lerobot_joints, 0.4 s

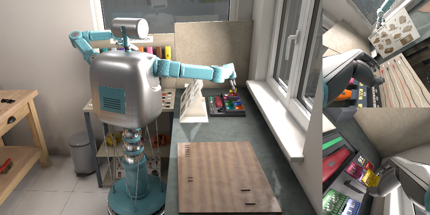R joints 75 65 -78 71 68 -41 -3, 592 -533 129, 7 -30 -95, 98 19 1, 28, tips 15 17 124, 16 74 126, 7 45 63. L joints 141 63 -112 132 109 -55 13, 373 159 352, 0 0 -100, -58 82 0, 30, tips 15 -24 125, 21 -69 125, 4 -69 125. Torso joints 323. Base. Camera -1236 -874 878, 80 41 -44, 44 -90 -5
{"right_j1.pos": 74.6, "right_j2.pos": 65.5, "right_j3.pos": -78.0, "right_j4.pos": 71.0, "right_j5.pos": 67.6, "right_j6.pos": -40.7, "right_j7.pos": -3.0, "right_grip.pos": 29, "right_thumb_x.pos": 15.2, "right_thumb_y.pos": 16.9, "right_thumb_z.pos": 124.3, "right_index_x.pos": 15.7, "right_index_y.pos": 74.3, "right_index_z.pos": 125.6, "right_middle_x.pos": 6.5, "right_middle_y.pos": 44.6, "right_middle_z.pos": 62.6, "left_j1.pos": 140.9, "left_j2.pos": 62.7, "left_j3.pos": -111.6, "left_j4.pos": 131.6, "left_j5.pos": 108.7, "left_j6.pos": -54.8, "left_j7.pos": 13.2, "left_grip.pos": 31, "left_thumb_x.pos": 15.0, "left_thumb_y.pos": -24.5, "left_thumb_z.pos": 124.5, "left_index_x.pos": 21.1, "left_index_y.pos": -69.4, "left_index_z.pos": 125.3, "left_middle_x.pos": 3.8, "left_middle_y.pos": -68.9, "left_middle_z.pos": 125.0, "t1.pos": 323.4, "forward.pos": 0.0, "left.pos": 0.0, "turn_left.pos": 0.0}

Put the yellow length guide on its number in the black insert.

{"right_j1.pos": 74.5, "right_j2.pos": 65.9, "right_j3.pos": -78.0, "right_j4.pos": 71.5, "right_j5.pos": 67.5, "right_j6.pos": -40.5, "right_j7.pos": -2.7, "right_grip.pos": 13, "right_thumb_x.pos": 15.9, "right_thumb_y.pos": 25.2, "right_thumb_z.pos": 123.3, "right_index_x.pos": 16.4, "right_index_y.pos": 66.2, "right_index_z.pos": 124.4, "right_middle_x.pos": 6.6, "right_middle_y.pos": 44.7, "right_middle_z.pos": 62.7, "left_j1.pos": 141.1, "left_j2.pos": 62.7, "left_j3.pos": -111.5, "left_j4.pos": 131.9, "left_j5.pos": 108.7, "left_j6.pos": -54.9, "left_j7.pos": 13.5, "left_grip.pos": 31, "left_thumb_x.pos": 15.2, "left_thumb_y.pos": -23.8, "left_thumb_z.pos": 124.6, "left_index_x.pos": 21.1, "left_index_y.pos": -68.8, "left_index_z.pos": 125.3, "left_middle_x.pos": 3.8, "left_middle_y.pos": -69.0, "left_middle_z.pos": 125.0, "t1.pos": 323.4, "forward.pos": 28.1, "left.pos": 0.2, "turn_left.pos": 4.9}
